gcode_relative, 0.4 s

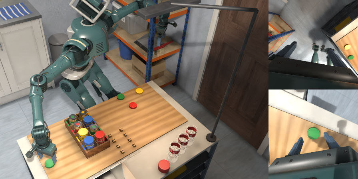R 157 -783 65, 1 0 -100, -100 2 -1, 72. L 461 264 252, 0 0 -100, 0 -100 0, 110. Base. Camera 813 -1416 1292, -23 71 -67, 94 33 4

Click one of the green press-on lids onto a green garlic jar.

T1 G91 G1 X1.2 Y1.0 Z-16.0
